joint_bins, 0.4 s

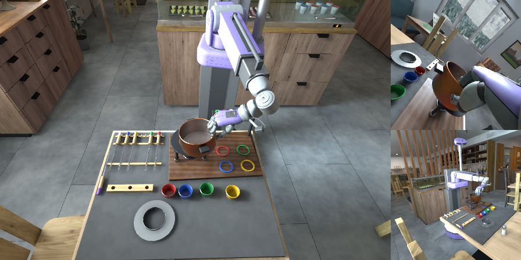R joints -21 81 73 -51 -94 105, 601 43 208, 5 -26 -96, 14 -95 27, 0, tips 16 44 121, 21 60 122, 4 57 123, -13 61 119, -27 82 106. Torso joints 697. Base. Camera 1182 55 841, -68 -11 -72, -19 98 3

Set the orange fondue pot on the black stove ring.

137 123 114 128 130 132 0 128 128 128 128 128 128 128 128 128 128 128 128 128 128 128 128 128 128 128
